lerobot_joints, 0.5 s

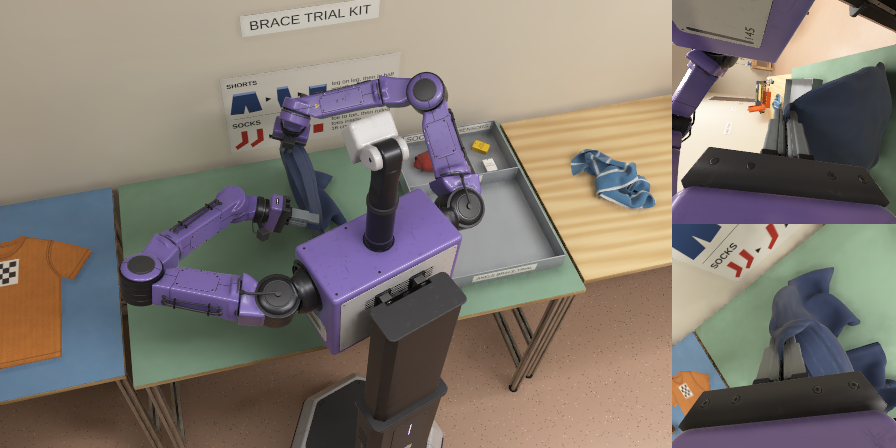R joints 124 18 57 91 84 72 85, 582 -54 309, 35 0 -94, -59 -78 -22, 8. L joints 105 57 63 126 5 -61 10, 298 23 333, -50 -81 -31, 16 26 -95, 7. Torso joints 838. Base. Camera -655 552 1770, 51 -32 -80, -52 -85 1
{"right_j1.pos": 123.6, "right_j2.pos": 17.8, "right_j3.pos": 56.5, "right_j4.pos": 90.8, "right_j5.pos": 83.6, "right_j6.pos": 72.2, "right_j7.pos": 84.5, "right_grip.pos": 9, "left_j1.pos": 105.5, "left_j2.pos": 57.4, "left_j3.pos": 63.5, "left_j4.pos": 125.8, "left_j5.pos": 4.6, "left_j6.pos": -61.1, "left_j7.pos": 10.3, "left_grip.pos": 7, "t1.pos": 838.4, "forward.pos": 0.0, "left.pos": 0.0, "turn_left.pos": 0.0}

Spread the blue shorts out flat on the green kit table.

{"right_j1.pos": 127.6, "right_j2.pos": 26.7, "right_j3.pos": 52.7, "right_j4.pos": 98.4, "right_j5.pos": 81.1, "right_j6.pos": 72.8, "right_j7.pos": 88.1, "right_grip.pos": 9, "left_j1.pos": 103.5, "left_j2.pos": 47.1, "left_j3.pos": 66.2, "left_j4.pos": 119.8, "left_j5.pos": 7.8, "left_j6.pos": -63.8, "left_j7.pos": 9.7, "left_grip.pos": 5, "t1.pos": 838.5, "forward.pos": 0.0, "left.pos": 0.0, "turn_left.pos": 5.4}
